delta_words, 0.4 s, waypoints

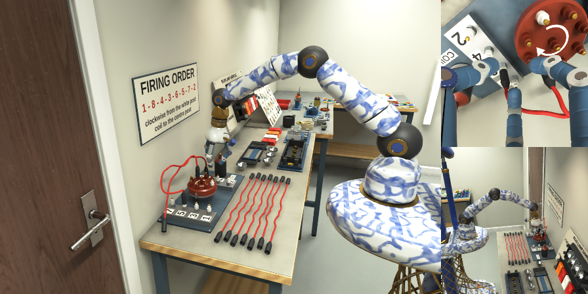R -38 472 1030, -15 99 2, -98 -15 -13, 39, tips 0 -28 146, 24 13 147, -23 14 147. Base. Camera 623, -1 37 93, 100 3 0

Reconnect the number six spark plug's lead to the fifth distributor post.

R left 1 down 12 away 1 tipaway 0 close 1t500500500i500500500m500500500 B500500500
